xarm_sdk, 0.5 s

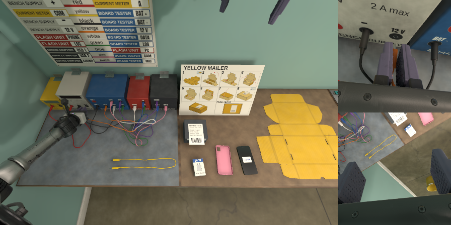R 613 25 643, 0 0 -100, 0 -100 0, 94. L 396 653 65, 75 37 -54, 44 -90 1, 10. Base. Camera 219 28 823, 43 21 -88, 43 -90 0
right.set_servo_cartesian([613.1, 24.5, 642.8, 180.0, 0.0, 0.0])
right.set_gripper_position(850)
left.set_servo_cartesian([395.8, 653.2, 64.6, 179.4, -57.1, 26.9])
left.set_gripper_position(86)
base.move(0.0, 0.0, 0.0)

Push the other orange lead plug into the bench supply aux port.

right.set_servo_cartesian([613.2, 24.9, 642.6, 180.0, 0.0, 0.0])
left.set_servo_cartesian([398.6, 654.8, 63.5, 179.8, -57.0, 26.3])
left.set_gripper_position(3)
base.move(0.0, 0.1, 0.0)
